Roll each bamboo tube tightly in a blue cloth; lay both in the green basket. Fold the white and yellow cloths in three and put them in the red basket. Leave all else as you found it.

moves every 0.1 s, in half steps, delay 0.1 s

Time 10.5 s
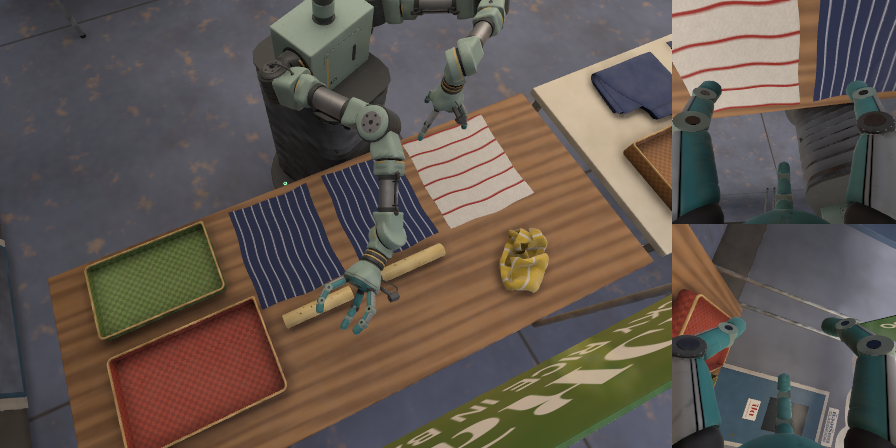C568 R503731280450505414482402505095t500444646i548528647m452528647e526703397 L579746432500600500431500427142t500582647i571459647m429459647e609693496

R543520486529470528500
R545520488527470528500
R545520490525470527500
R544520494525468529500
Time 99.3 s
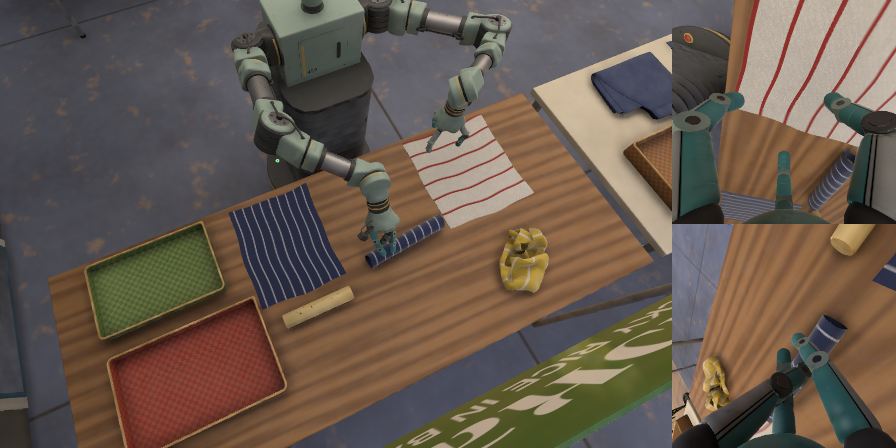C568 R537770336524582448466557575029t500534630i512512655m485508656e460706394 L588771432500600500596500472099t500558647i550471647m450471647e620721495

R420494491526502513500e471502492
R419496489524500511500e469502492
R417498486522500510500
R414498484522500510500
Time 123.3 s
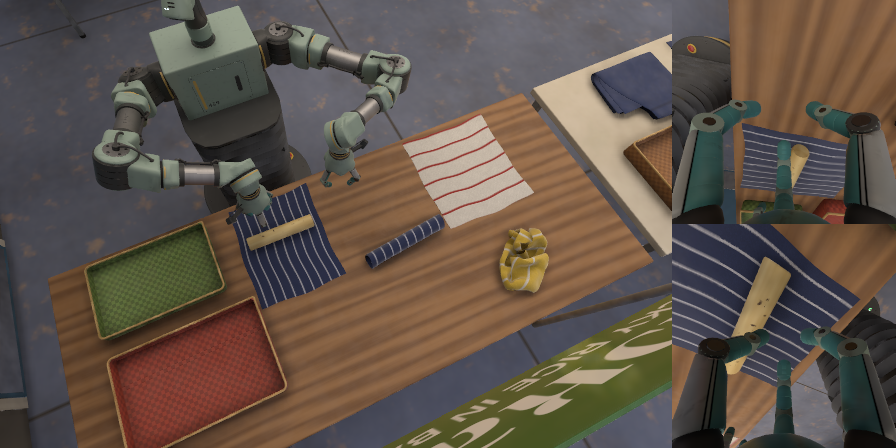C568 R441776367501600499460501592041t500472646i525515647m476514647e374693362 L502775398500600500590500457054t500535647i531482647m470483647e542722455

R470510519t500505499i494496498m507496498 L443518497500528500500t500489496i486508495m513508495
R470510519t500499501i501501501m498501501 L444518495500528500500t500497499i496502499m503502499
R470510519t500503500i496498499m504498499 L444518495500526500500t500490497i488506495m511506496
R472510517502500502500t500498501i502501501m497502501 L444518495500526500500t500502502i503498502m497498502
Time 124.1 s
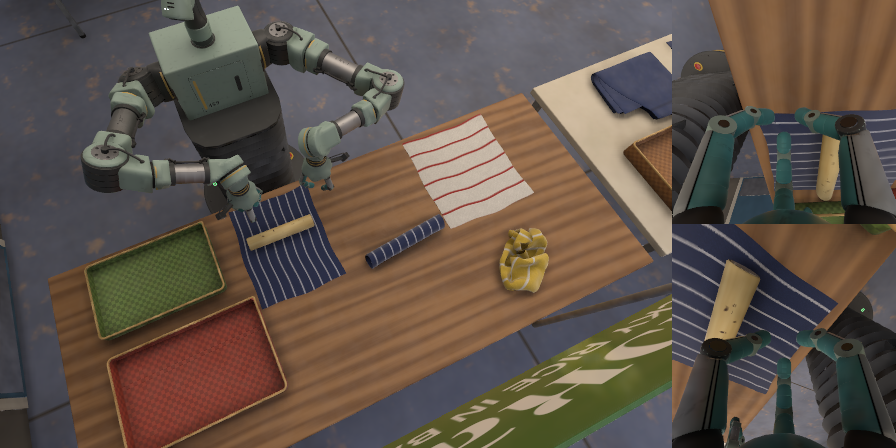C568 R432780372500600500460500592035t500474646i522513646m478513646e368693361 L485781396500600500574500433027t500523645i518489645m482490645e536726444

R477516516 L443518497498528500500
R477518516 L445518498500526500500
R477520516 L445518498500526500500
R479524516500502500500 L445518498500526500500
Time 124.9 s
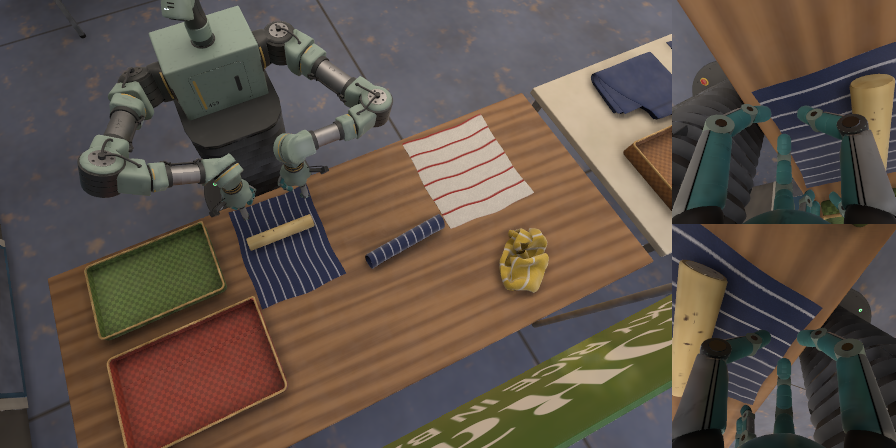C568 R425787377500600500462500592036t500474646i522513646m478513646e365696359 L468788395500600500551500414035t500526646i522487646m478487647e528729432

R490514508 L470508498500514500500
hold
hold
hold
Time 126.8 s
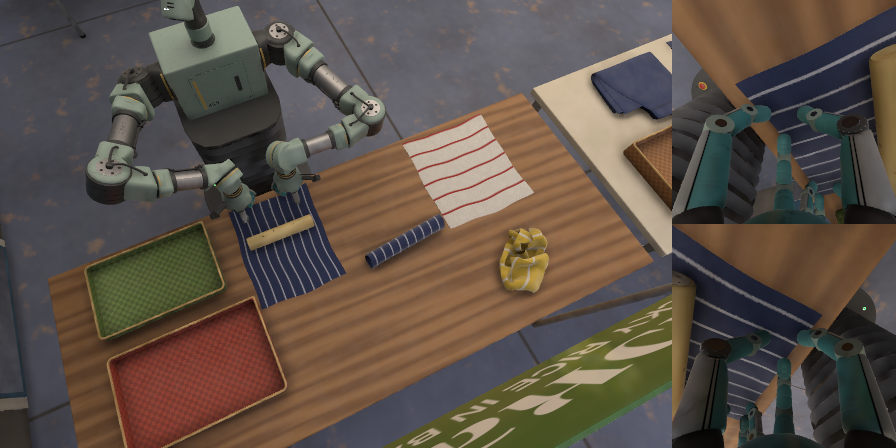C568 R424796378500600500465500594036t500474646i522513646m478513646e366702358 L463796394500600500545500411035t500526646i522487646m477487647e524734428

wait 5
L500498502
hold
hold
hold
R500500502 L500500502
R500502502 L500502502
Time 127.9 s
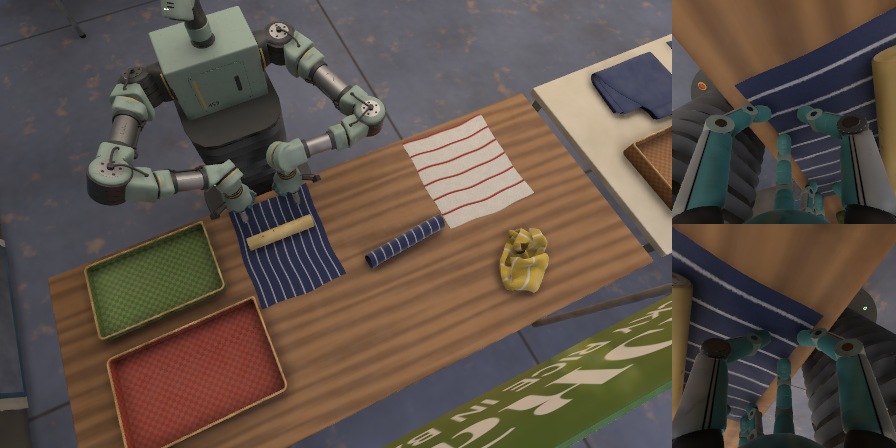C568 R424796379500600500466500594036t500474646i522513646m478513646e366702358 L463796394500600500545500411035t500526646i522487646m477487647e524735428

R500504502 L500504502
R498504502 L500506502
R498504502 L500506502
R498504502 L500506502
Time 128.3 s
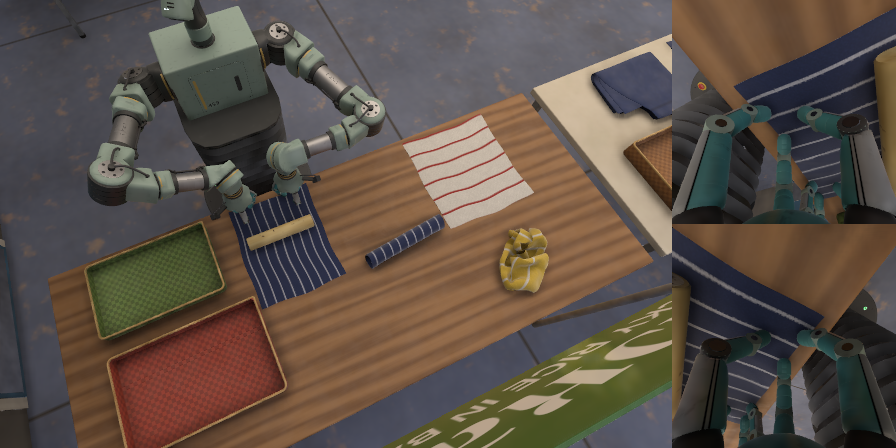C568 R424797379500600500466500594036t500474646i522513646m478513646e366703357 L463797394500600500545500411035t500526646i522487646m478487646e524735428

R500504502
R500504500m500500501
hold
Ri500500501 Lm500499501
Rm499500501
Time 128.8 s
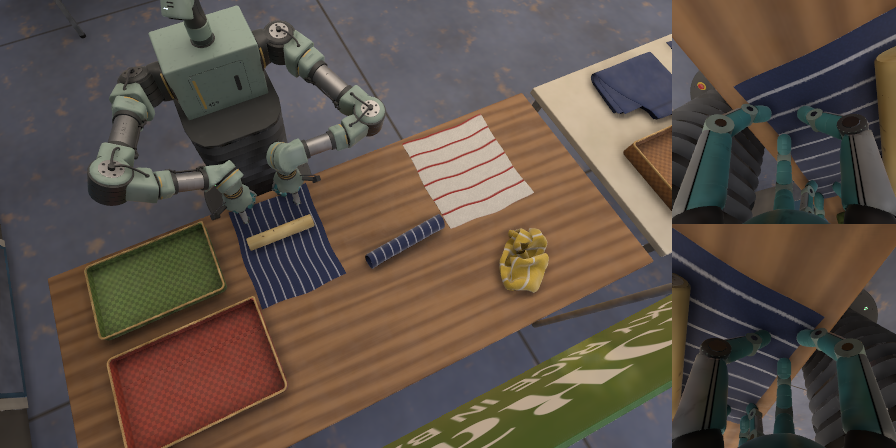C568 R424797379500600500466500594035t500474646i522513646m478513646e366703357 L463797394500600500545500411035t500526646i522487646m478488646e524735428

Li501499501
Rt500500501i501501501 L500504502
Rt500503501i497499501m503498501 Lt500497501i497501501m503501501
Rt500505500i496498500m504497500 Lt500496500i496502500m504502500
R498502502t500506500i496497500m504497500 Lt500495500
Rt500506500i496497500m505497500 L502502502t500494500i496502500m505503500
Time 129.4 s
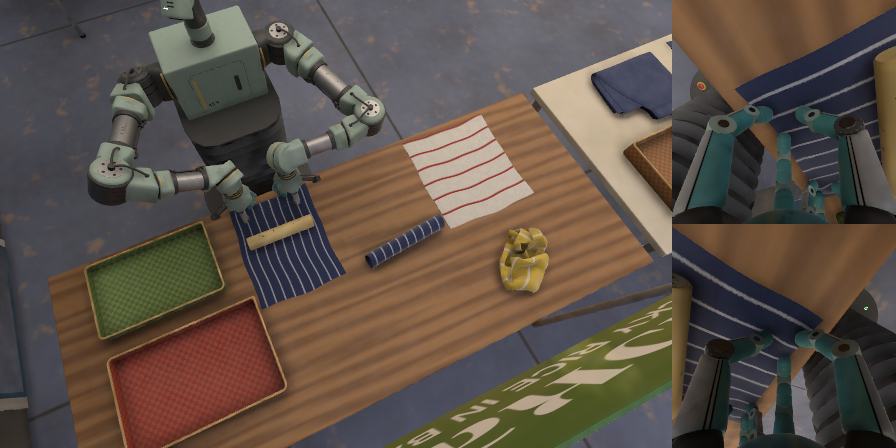C568 R424797378500600500466500594031t500476647i520512647m479512647e366703357 L463797394500600500545500411032t500524647i520488647m479488647e524735428

Rt500505500i496498500 L502502502500500500500i496502500
Rt500506500i496498500m501500500 Lt500495500i496502500m501500500
Rt500506499i496498500 Lt500494499i496502500m500499499
Rt500506500i496497500 Li496502500
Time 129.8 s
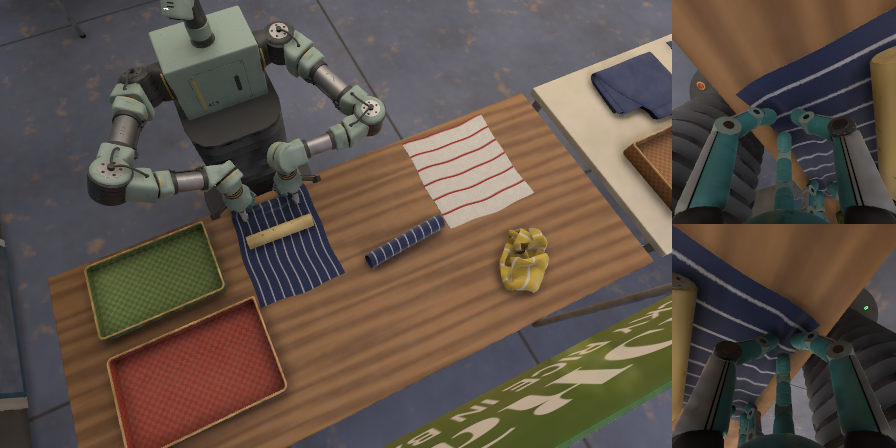C568 R424797379501600501466500594021t500484647i515509647m480510647e366703357 L463797394499600500545500411022t500517647i515491646m480489647e524735429

Rt500505500i496497500 Lt500495500i496502500
Rt500505500i496498500 Lt500496500i497502500m500499500
Rt500506500i496498500 Lt500496500i497502500
Rt500506500i496498500 L499504504t500496500i497502500
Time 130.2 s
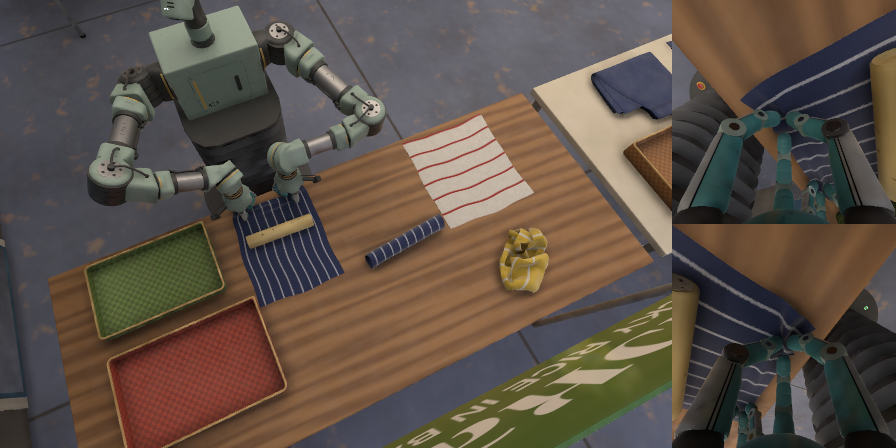C568 R424797379501600501466500594013t500491647i510506647m480511647e366703357 L463797394500600500545500411016t500511646i511493646m479488646e524736429

Rt500506500i496497500 Lt500496500i497502500
Rt500502500i495497500 Lt500496500i497502500
Rt500503499i498498499m503499499 L499502504t500496500i497502500m500499500
Rt500512494i487492492m513493494 Lt500496500i497502500
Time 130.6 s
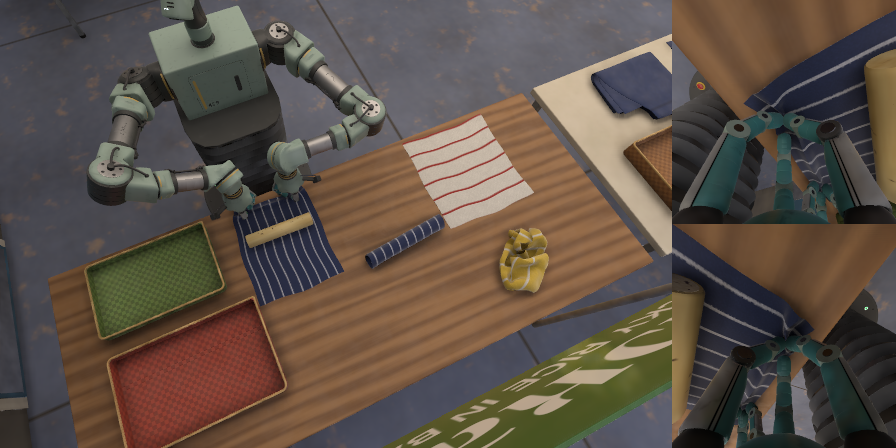C568 R424797378501600500466500594010t500493648i508506648m481511647e366703357 L463797394500600499545500411010t500507646i508495646m479488646e524736429

R498502502t500520488i478487484m522487488 Lt500499500i496503500
Rt500524484i472483477m525485483 Lt500500499
R497502504i473482478m520488486 Lt500495497i495504496m505503498
R499502504m514493490 Lt500486493i486509490m515509493
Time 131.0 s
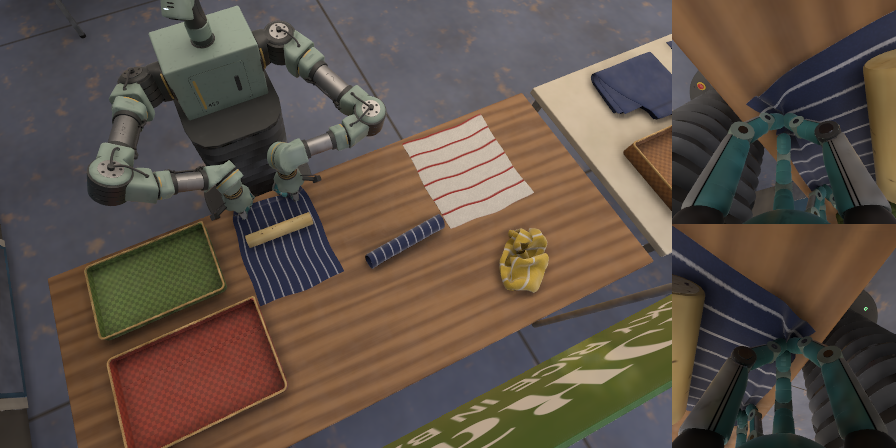C568 R424797378501600500466500594000t500497646i507508647m494502640e366703357 L463797394500600500545500411009t500507647i505496647m479487646e524735429

L498502502t500479488i479513482m523514487
R500502502m514494491 Lt500479486i478516480m521512487
Lt500481487m513508491
L500502502i479518481m513507492
L500502502
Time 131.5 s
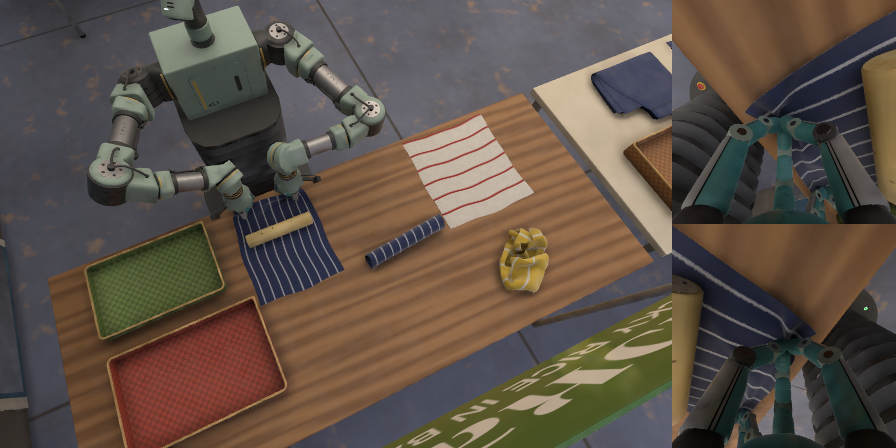C568 R424797378500600500466500594000t500497646i506509647m493502640e366703357 L463797394500600500545500411000t500502645i502493645m491496640e524736429

hold
hold
hold
L500504502
hold
L500502502
Lt500481488
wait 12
R500500502 L499500506
R502496502 L499496508
R502490502 L498490512i479519481
R504482503 L498484512
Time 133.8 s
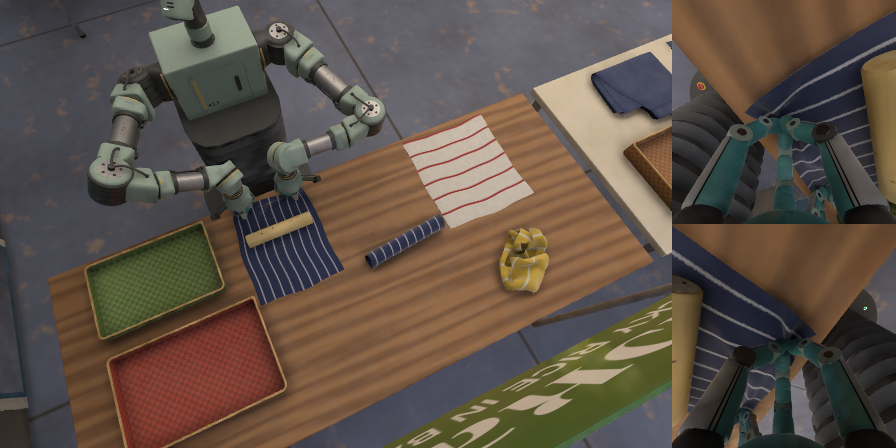C568 R424797378500600500466500594000t500497646i505509647m493502640e366703357 L463797394500600500545500411000t500502645i501492645m491496641e524736429

R504476503 L498478510
R502474500 L499474508t500481487
R502474500 L499472504
R502474498 L500472502t500499501i502506501m494495506
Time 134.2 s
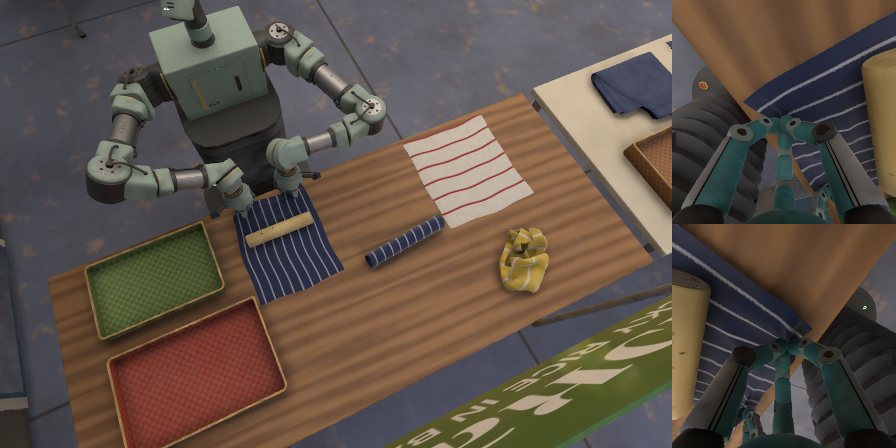C568 R424794379500600500466500594000t500497646i505509647m493502641e366701358 L463794396500600500545500411000t500502645i501492645m491496641e525734429

R502480498 Lt500498501i501507501m496496506
L500488502t500500501i501506501
Lt500500499m501500502
R498496502 Lm504502501
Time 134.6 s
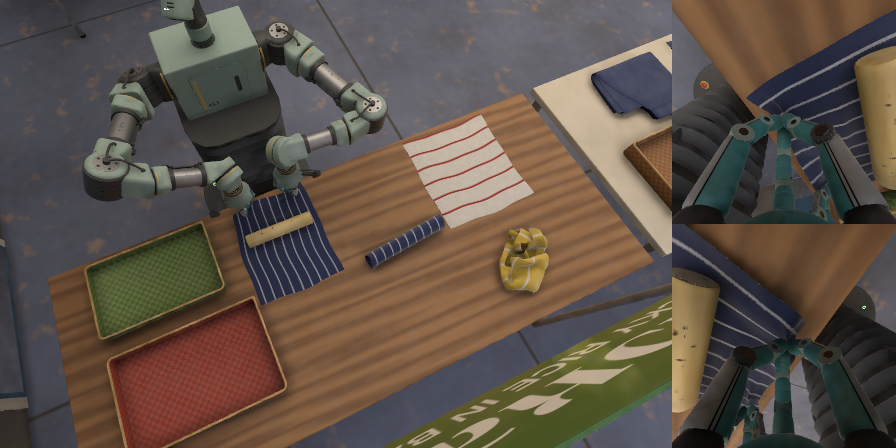C568 R425791378500600500466500594000t500497646i505509647m493502641e366699358 L463792396500600500545500411002t500505648i504493648m487493646e525732429

hold
Lm505503500
R500498502 Lm506503499
Lt500505499i506499499m499499499
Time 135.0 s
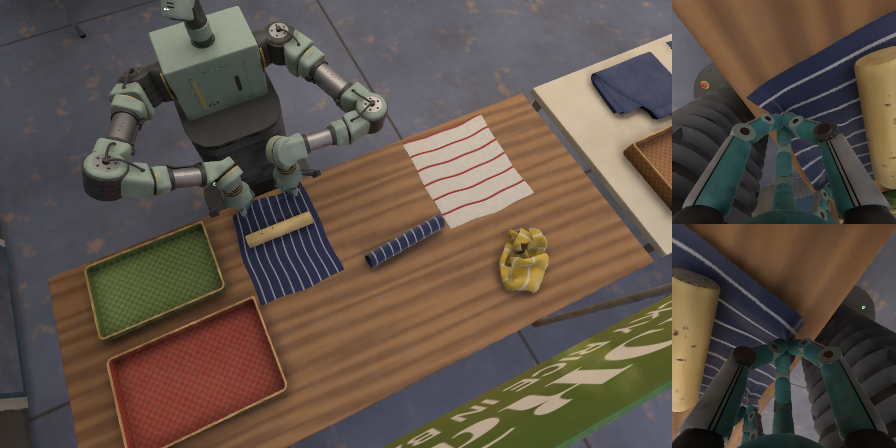C568 R425791378500600500466500594000t500497646i505509647m493502641e366699359 L463792396500600500545500411000t500507648i505495648m491495648e525732429

L500500502t500514499i513495499m491495499
Lt500522500i520490499m484490499
L498504500500498500500t500517500i516491500
L498504500
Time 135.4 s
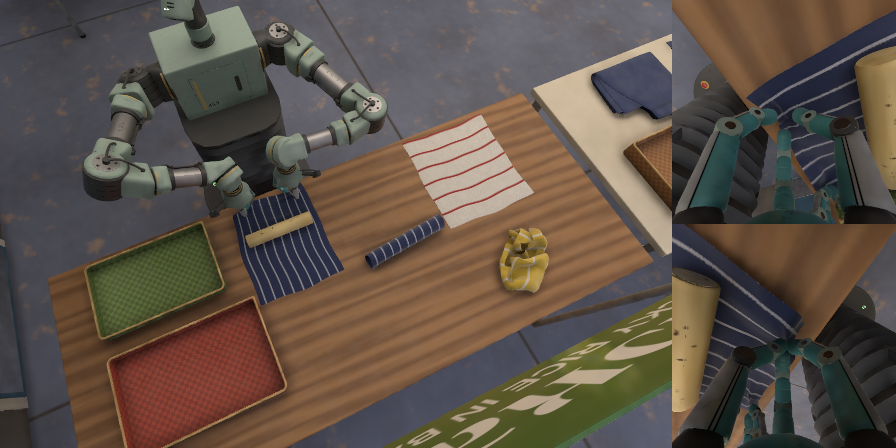C568 R425791378500600500466500594000t500497646i505509647m493502641e366699359 L463792396500600500545500411028t500524647i519489647m481489647e525732429

L498506500t500502499m496498500
L498506500500498500500
L498506500
L498506500500498500500
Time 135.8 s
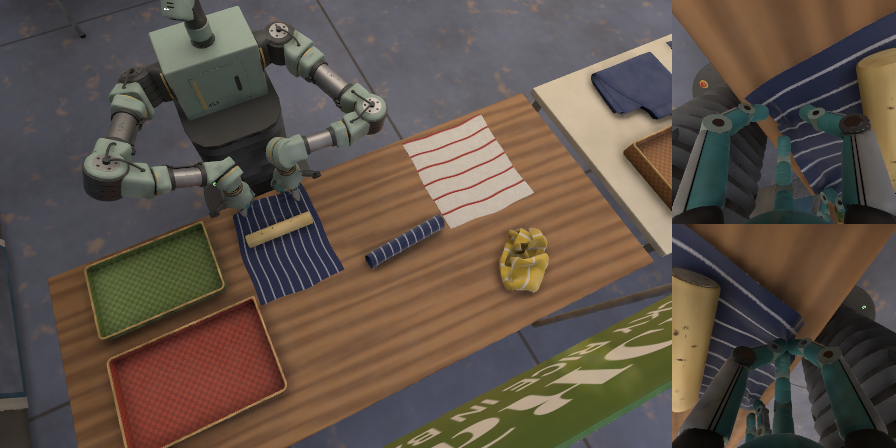C568 R425791378500600500466500594000t500497646i505509647m493502641e366699359 L463793396500600500546500411041t500529647i525485647m475486647e525733429

L498506500500498500500
L500506500
L500506500500496500500
L500506500
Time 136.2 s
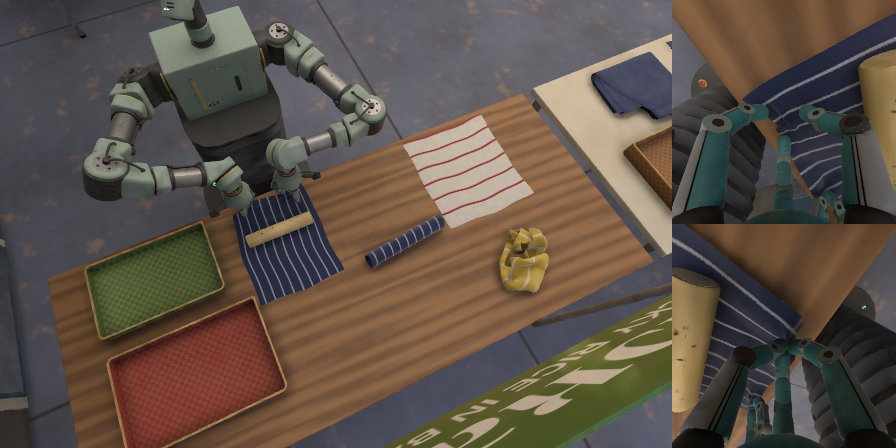C568 R425791378500600500466500594000t500497646i505509647m493502641e366699359 L463794395500600500547500412041t500529646i525485647m475486647e524734429

L498506500
L498504500
L498504500
hold
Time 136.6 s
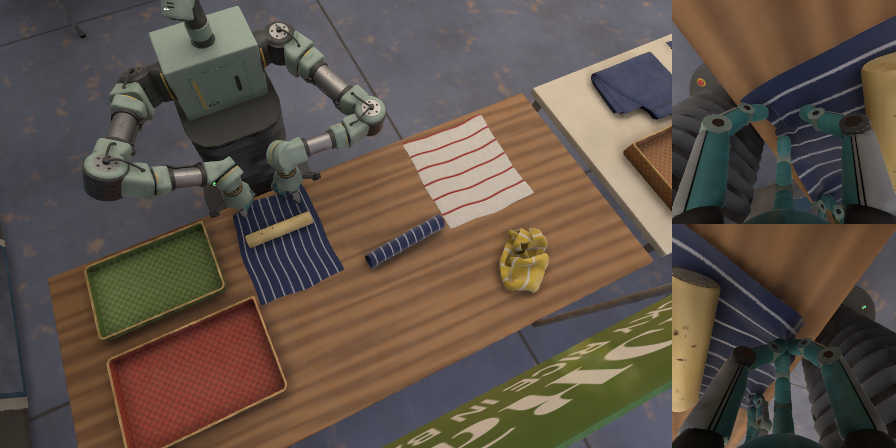C568 R425791378500600500466500594000t500497646i505509647m493502641e366699359 L463796395500600500548500412041t500529646i525485647m475486647e524735429

hold
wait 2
L500500502
L500502502
L500504502
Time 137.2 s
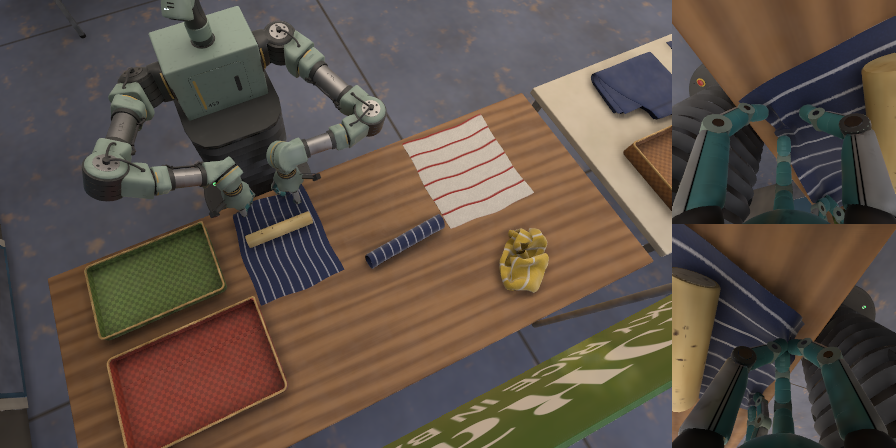C568 R425791378500600500466500594000t500497646i505509647m493502641e366699359 L463796395500600500548500412041t500529646i525485647m475486647e524735429

L500504502
L500506502500498498500
L500506502
L498506502
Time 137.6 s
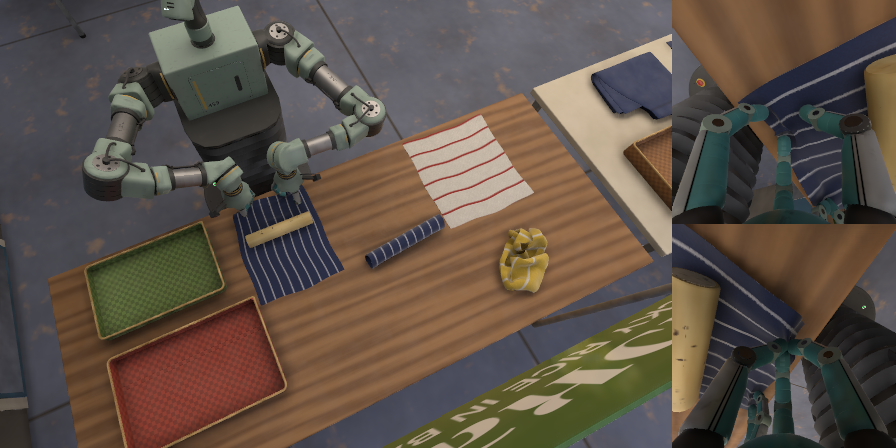C568 R425791378500600500466500594000t500497646i505509647m493502641e366699359 L463797395500600500549500413041t500529646i525485647m475486646e524736429

hold
hold
hold
Lt500495500i496502500m503502500
L500504502
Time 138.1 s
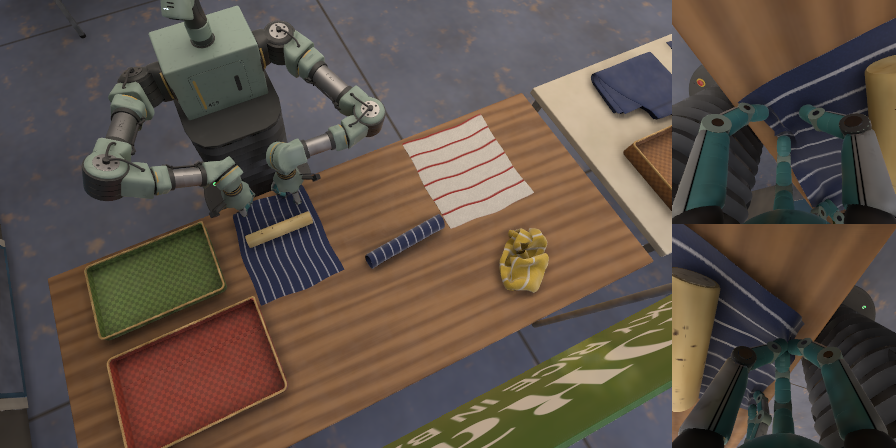C568 R425791378500600500466500594000t500497646i505509647m493502641e366699359 L463797395500600501549500413041t500528646i525486646m476486646e524736428

hold
L499502504t500496500i497502500m503502500
Lt500496500i497502500
L499504504t500496501i497502501m503502501
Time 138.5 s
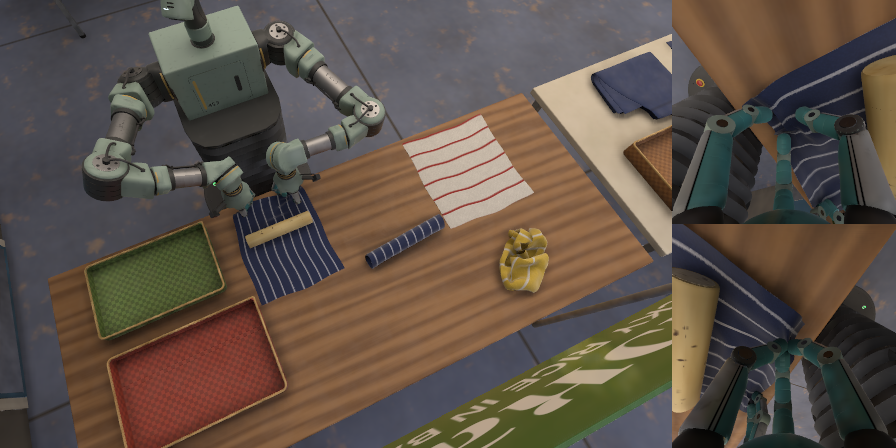C568 R425791378500600500466500594000t500497646i505509647m493502641e366699359 L463797395501600500549500413031t500523646i520488646m479488646e524736428

Lt500496501i497502501m503502501
Lt500495500i496502500m503502500
L499504504t500494500i496503500m504502500
Lt500494500i496503500m505502500
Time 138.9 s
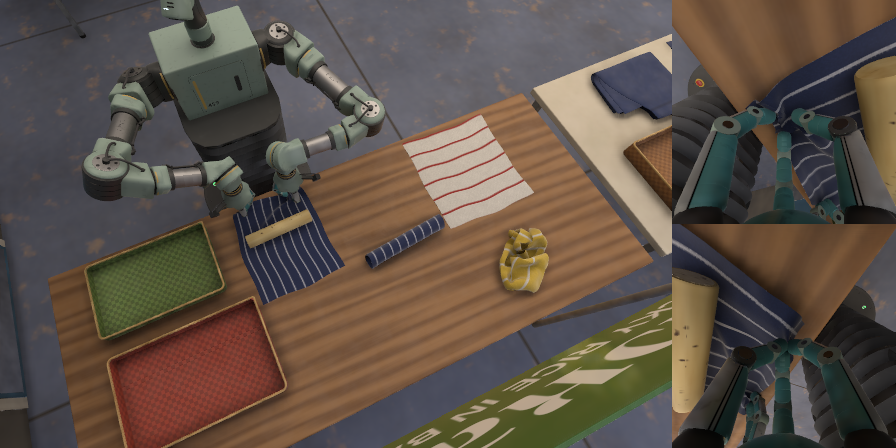C568 R425791378500600500466500594000t500497646i505509647m493502641e366699359 L463797395500600500549500413023t500519647i517490647m482490647e524736428

L499502504500500500500t500495500i496502500m504502500
L499504504t500494500i496502500m504502500
Lt500494500i496502500m505502500
Lt500494500i496502500m505502500
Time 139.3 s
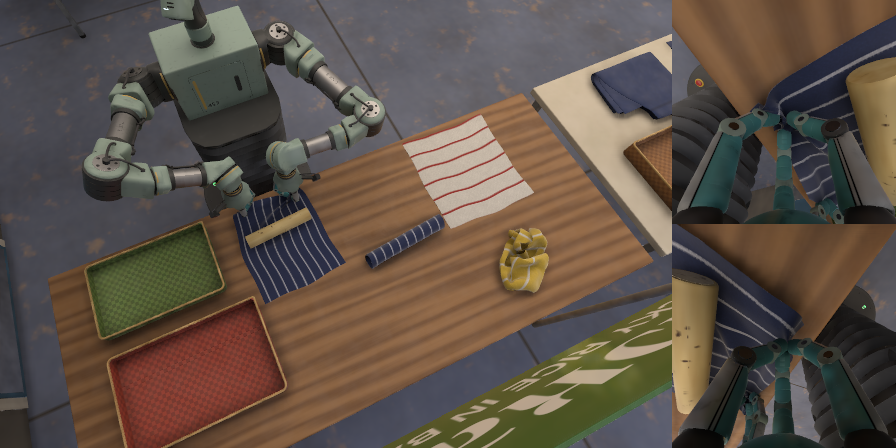C568 R425791378500600500466500594000t500497646i505509647m493502641e366699359 L463797395500600499549499413011t500511647i512493647m485492647e524736428

Lt500494500i496503500m505503500
L501504504t500494499i495503499m501500499
L501504504t500498499i495503499m501500499
L501504504i494504499
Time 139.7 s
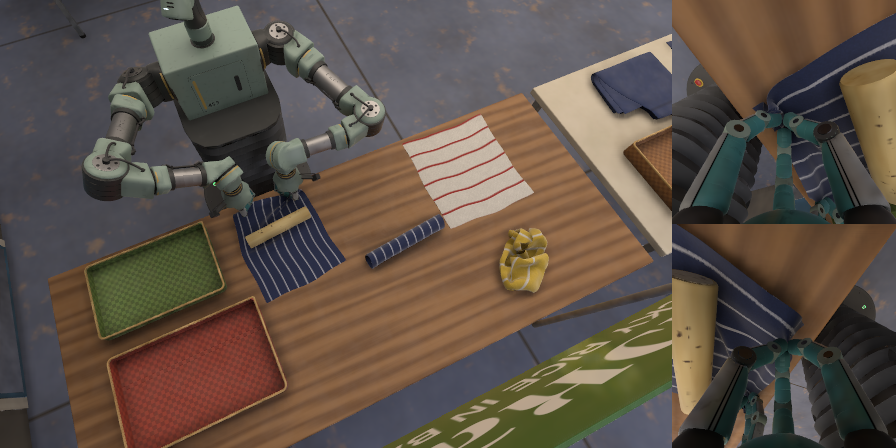C568 R425791378500600500466500594000t500497646i505509647m493502641e366699359 L463797395500600499549499413006t500507648i509494647m487493647e524736428

Lt500489494i488508492m514508493
Lt500478486i476515481m526515482
Lt500469477i467520467m535520470
Lt500469478i467521468
hold
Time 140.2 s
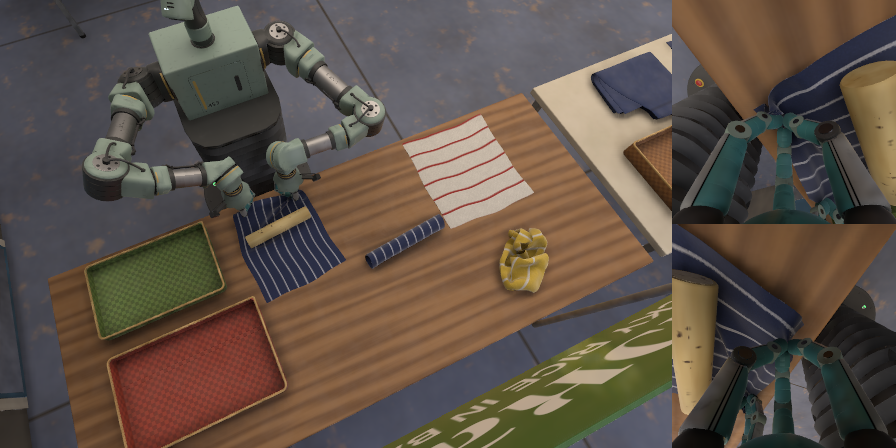C568 R425791378500600500466500594000t500497646i505509647m493502641e366699359 L463797395500600499549499413002t500506647i507494646m490494645e524736428

hold
hold
L499504504
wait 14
R500494500 L499498504
R501488496 L500494502
R501482492500498500500 L500488502
R504478491 L502482498
R504476489500496500500 L502478498502500500500
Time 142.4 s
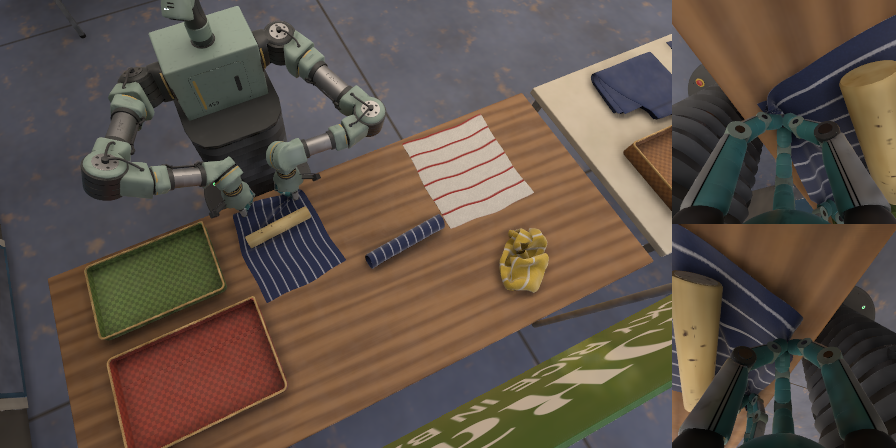C568 R425790377500600500465500594000t500497646i505509647m493502641e366698359 L463796395500600500549500413001t500506647i506494646m490494645e524735428

R505474487 L503474496
R505472485 L503474496i468521469
R507472485502498502500 L503474494
R507472485 L505476493502500500500
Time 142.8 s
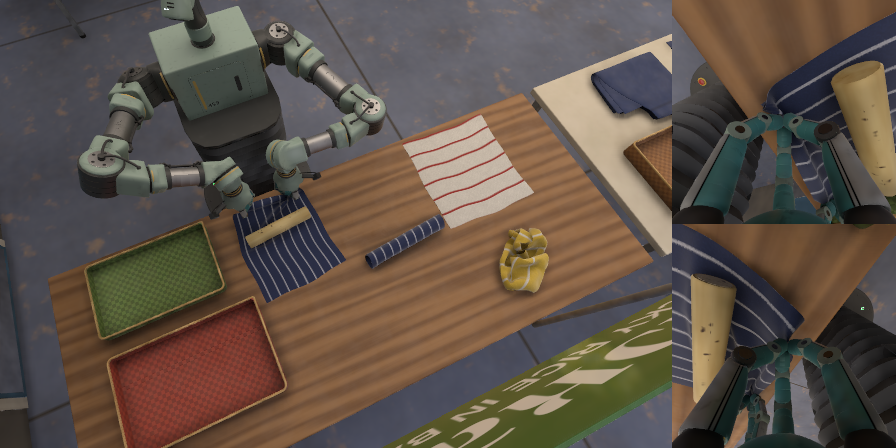C568 R426786375500600501464500593000t500497646i505509647m493502641e365696359 L463793394500600501549500413001t500506647i506494646m490494645e524733428

R507472483504498503500 L506474491
R507474483 L508476491
R508476481504498501500 L506476489502500500500
R508478481504498501500 L506478489
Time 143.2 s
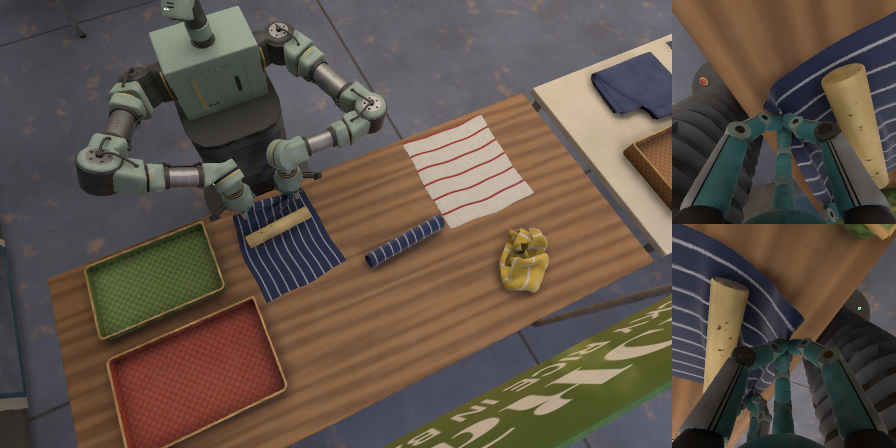C568 R427783373499600502463498593000t500497646i505509647m493502641e365695360 L464789392500600501549501413001t500506647i506494646m490494645e524730428

R508478479504498503500 L507478487504500503500
R508478477504498503500 L509478485
R510480478504498503500 L509478485504500503500
R513482476504498501500 L511480486504502501500
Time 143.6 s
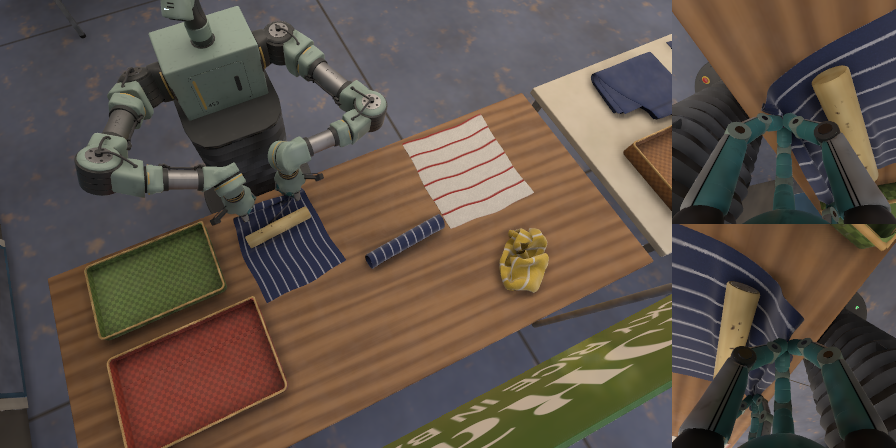C568 R429779369498600504462495592000t500497646i505509647m493502641e365694360 L465786390498600503549503413001t500506647i505493645m490494645e524728428

R513484476504498501500 L511482486504500501500
R511486476506498503500 L511482484506500501500
R511490476 L511484484506500503500
R513492474506498503500 L512486482506502503500
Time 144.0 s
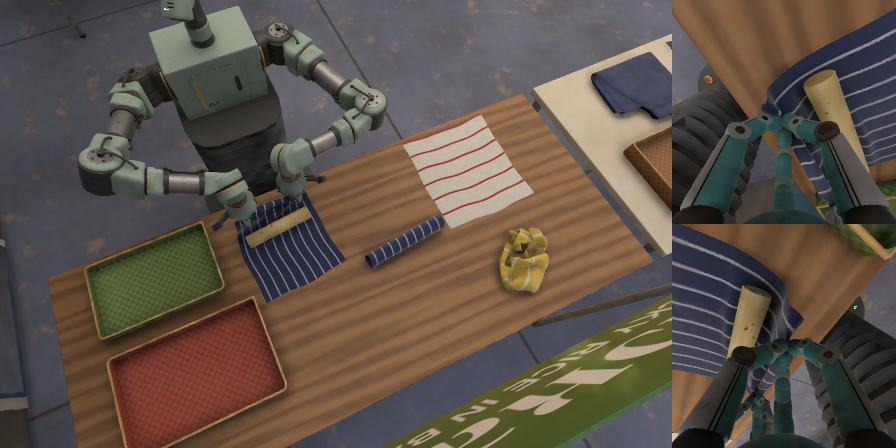C568 R431777365497600507461492592000t500497646i505509647m493502641e366695360 L467783387498600505549506413001t500506647i505493645m490494645e524726427

R513496474 L511490484506502503500
R513498472506498503500 L512492482507502503500
R511500472506498503500 L512494480508502501500
R511500472506498503500 L512494480507502503500
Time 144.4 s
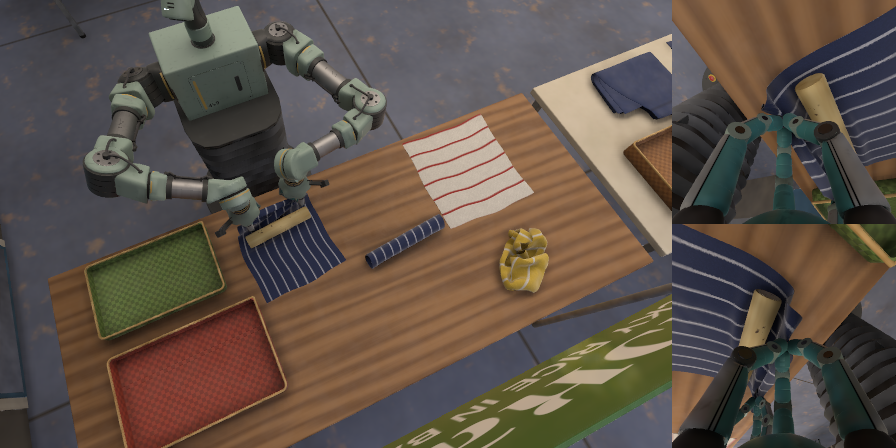C568 R433777361496599510461489591000t500497646i505509647m493502641e368696360 L469782384496600509548510413001t500506647i505493645m490494645e523724427

R511500472506498503500 L512494478507502503500
R513500474506498503500 L512494478507502503500
R513502474506498503500 L512496480507502503500
R511504474506498503500 L512498480508500501500
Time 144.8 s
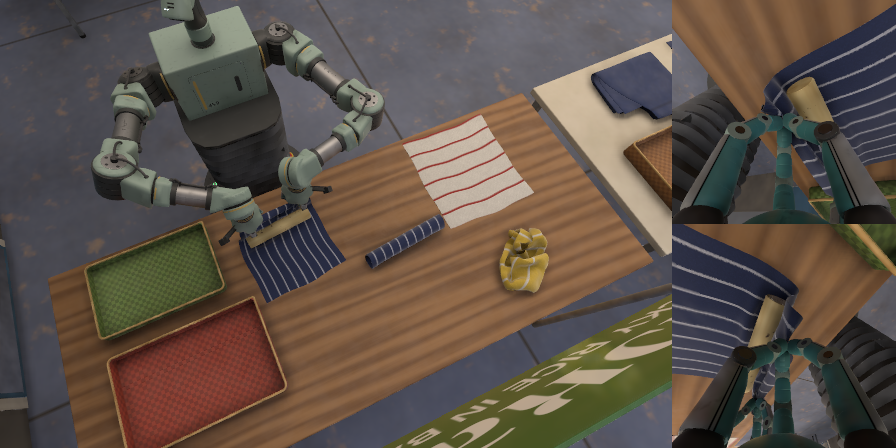C568 R436777356494599513460485590000t500497646i505509647m493502641e371699359 L470781380494599513547515413001t500506647i505493645m490495645e522723425

R511506474506498501500e529518499 L512502480510500502500
R511510476506498501500e529520499 L512504480510500502500
R511514476506498503500 L512506480509500504500
R509516475506498503500 L512508480507500503500
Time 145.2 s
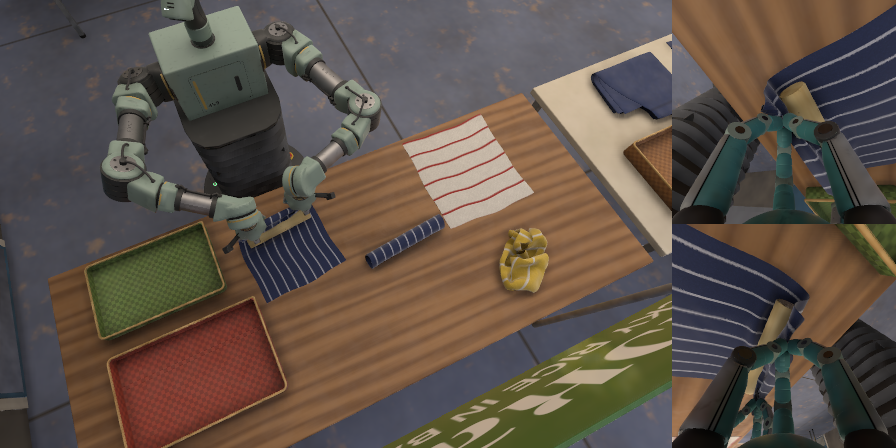C568 R438778352493598517459482589000t500497646i505509647m493502641e375701359 L472781377492598518546520414001t500506647i505493645m490495645e519722423

R508518477506498503500 L512508480507500503500
R508518477506498503500 L512510482507500503500
R508520479506498503500 L510510481507500503500
R508520481506498503500 L510510481509500504500
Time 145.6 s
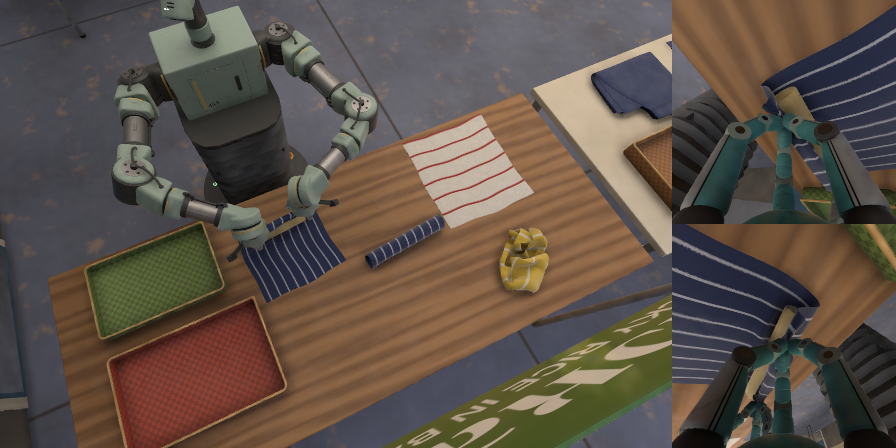C568 R439781349491598520459478588000t500497646i505509647m493502641e379705359 L474783374490597522546524415001t500506647i505493645m490495645e517723421

R507522483506498503500 L510512481509500504500
R507522483506498503500e528548501 L510514481509500504500
R507524483506498503500e528552501 L509514483507500503500
R505522485e527554499 L509514485508500501500
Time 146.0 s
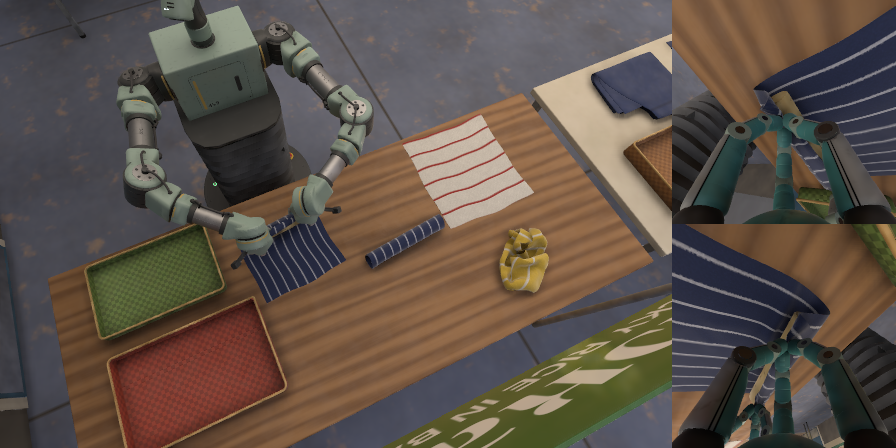C568 R441785346489597523458474587000t500497646i505509647m493502641e383710359 L475785370487595527545530416001t500506647i505493645m490495645e514723418

R504520489504500501500e524544501 L509512487508500501500
R502516490504500501500e520542502 L506510491
R501514494e520536502 L503508493506500503500
hold
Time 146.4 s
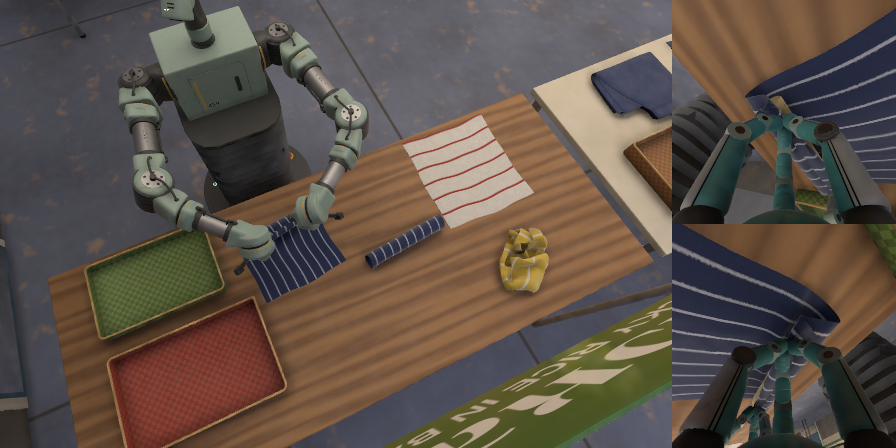C568 R442788343489596526458472586000t500497646i505509647m493502641e386716359 L477787368486594531545533417001t500506647i505493645m490495645e511724416

hold
hold
hold
R498498502 L502500500
R500498500 L503504494
